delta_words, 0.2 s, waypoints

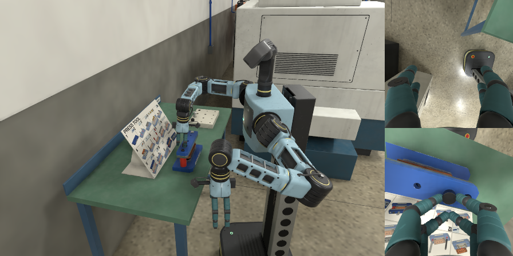R -78 736 1207, -10 99 -1, 4 -1 -100, 20, tips 18 -17 131, 19 19 131, -19 6 127, -19 -7 127. L 71 657 656, 0 100 0, -1 0 100, 112, tips 19 66 131, 19 -66 131, -19 -66 131, -19 66 131. Base. Camera 1738, -1 47 88, 100 3 0

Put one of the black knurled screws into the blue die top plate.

R right 1 ccw 1 close 15t500505498i500491497m500498499r500502499 L right 0 B500500500
